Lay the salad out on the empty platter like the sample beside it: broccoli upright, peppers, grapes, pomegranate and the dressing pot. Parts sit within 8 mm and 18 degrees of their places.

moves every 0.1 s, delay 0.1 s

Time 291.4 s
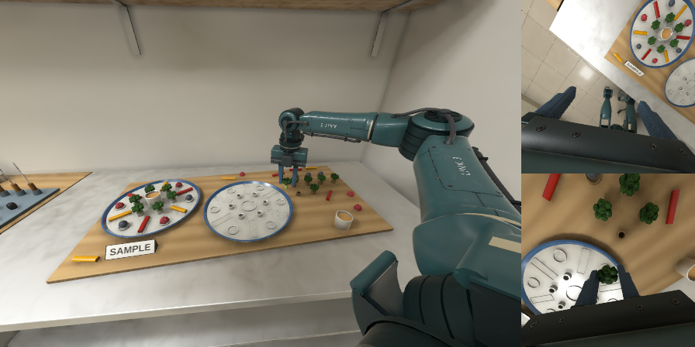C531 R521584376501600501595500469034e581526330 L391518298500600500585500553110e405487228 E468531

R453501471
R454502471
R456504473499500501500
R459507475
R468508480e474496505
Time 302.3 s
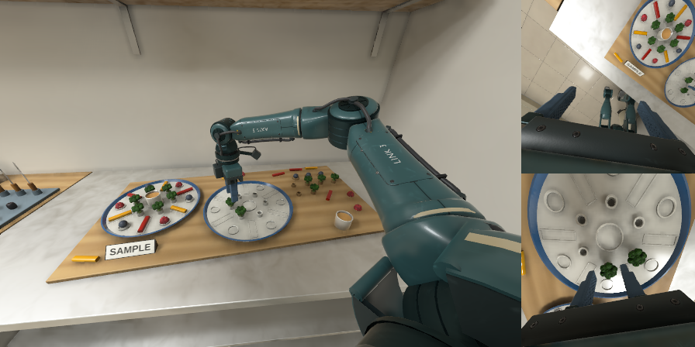C531 R478586365500600500542500409044e546522337 L391518298500600500585500553110e405487228 E468531

R548490514500510500500
R553497516500511500500e541500494
R553499516500511500500e539501492
R553500516500511499500e537504491
R554500516499511499500e535507490
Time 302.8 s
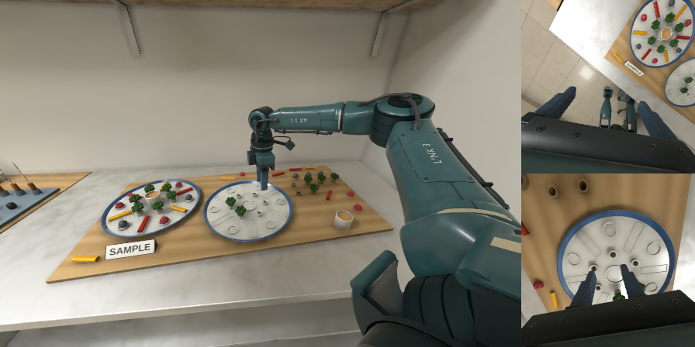C531 R504582373499600500524501403044e566520334 L391518298500600500585500553110e405487228 E468531

R554500516500511500500e534508489
R554501516500511500500
R553501516500510499500
R552501516500510499500e525514489
R549502515500509499500e520513491
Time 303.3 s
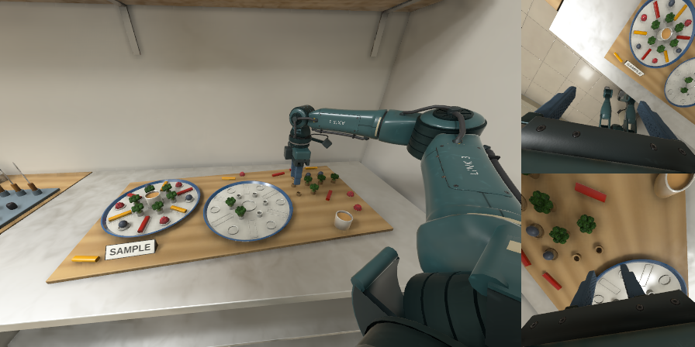C531 R534583382500600500504500400044e584525328 L391518298500600500585500553110e405487228 E468531

R545505513500508499500
R532506509
R520505506
R509502503500501500500
hold
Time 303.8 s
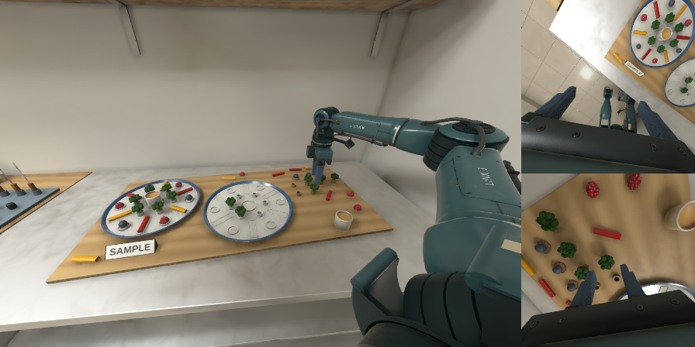C531 R552585388500600500494500400044e592531324 L391518298500600500585500553110e405487228 E468531

hold
hold
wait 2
R499508501
R499516502500499500500
R500523502
